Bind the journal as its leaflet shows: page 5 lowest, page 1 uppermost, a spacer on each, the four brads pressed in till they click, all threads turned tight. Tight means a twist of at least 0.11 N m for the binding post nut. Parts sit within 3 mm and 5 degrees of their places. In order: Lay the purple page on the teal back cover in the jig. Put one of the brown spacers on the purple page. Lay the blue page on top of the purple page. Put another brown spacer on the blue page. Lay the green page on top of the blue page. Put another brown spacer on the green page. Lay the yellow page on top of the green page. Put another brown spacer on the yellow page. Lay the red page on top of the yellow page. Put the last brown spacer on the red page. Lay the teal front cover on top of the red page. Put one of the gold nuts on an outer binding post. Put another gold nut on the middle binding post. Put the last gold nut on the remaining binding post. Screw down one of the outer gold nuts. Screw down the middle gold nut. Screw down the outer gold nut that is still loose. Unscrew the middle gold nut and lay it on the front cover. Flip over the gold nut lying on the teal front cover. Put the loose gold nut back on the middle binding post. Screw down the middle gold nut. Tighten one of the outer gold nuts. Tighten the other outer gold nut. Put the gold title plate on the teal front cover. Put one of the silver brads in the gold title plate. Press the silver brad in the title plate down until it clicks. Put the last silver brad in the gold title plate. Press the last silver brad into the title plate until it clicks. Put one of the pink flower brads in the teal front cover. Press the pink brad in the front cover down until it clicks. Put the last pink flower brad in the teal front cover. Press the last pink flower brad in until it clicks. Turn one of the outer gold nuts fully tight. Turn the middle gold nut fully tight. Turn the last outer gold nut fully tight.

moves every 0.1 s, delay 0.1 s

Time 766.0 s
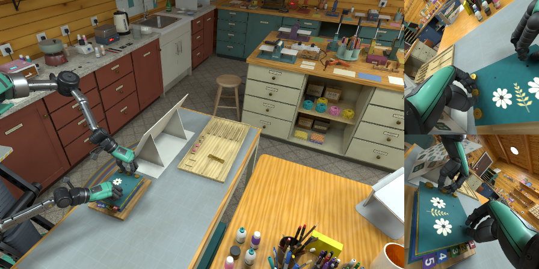C538 R410722432536590524575457549002t515539624i523556626m506556626r490540566l479539560e309688360 L414723467500600500402500522013t515468624i524439626m506442625r490459557l478460552e344645536

L501506500500536501500m500502499r500499499l500499499
L501504500499520500500
L501504500
hold
Rt499487502
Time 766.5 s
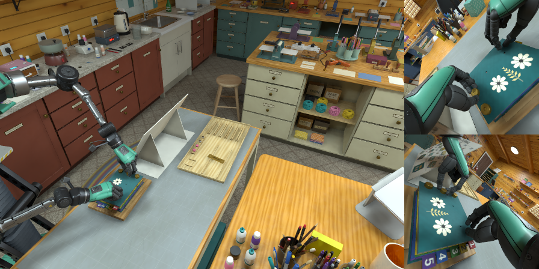C538 R411722432536590524575457549003t515539624i523556626m506556626r490540566l479539560e309688360 L414724467500600500418501558012t516468624i524439626m505442625r490458556l478459551e344639538

Lt499491497i499507498
L501502500500500500500t500496499i500503499m500501500
L501501500500497500500t500501500i500499500m500499500
L501502500500482501500t500501500e496512500
L501501500500465501500t500502500i499498500m500498500
L502501500499452499500t500502500i499498500m500498500
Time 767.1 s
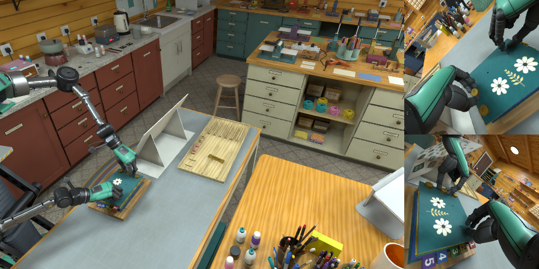C538 R411722432536590524575457549003t515538624i523556626m506556626r490540566l479539560e309688360 L414724467499600500410499544016t516469625i524437626m505440625r490458556l478459551e344640538

L502500500499448498500t500505500i500494500m500495500r500500501l500500501
Rt500487503 L502501499499446499500t500505500m500492500r500500503l500500503
L502501500500446499500t499498500i500502499m501499500r500502509l501502507e520517466
L502501500500446500500t499493500i500508499m501504500r500502509l501502507
L502500500500446500500m501505500
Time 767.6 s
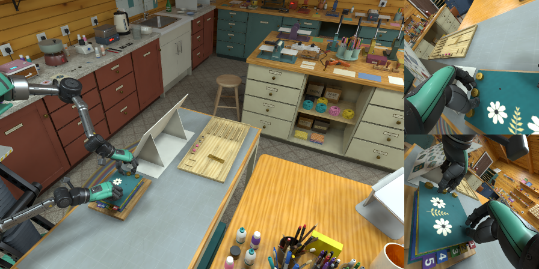C538 R411722432536590524575457549003t515538624i523556626m506556626r490540566l479539560e309687360 L414723467500600499409500458023t515472625i524434626m506435625r490459562l479460556e348650529

L501501500500446500500t500494500i500506500m500505500
L501502501501446500500t500500499i499500500m500505500e515514452
L501503501501446501500t501498499i499501499m500501499
L501503500500447501500t502492498i499505499m500501499r500500499
L500504500500462501500t502485496i499507498m500502498r500500497l500500497
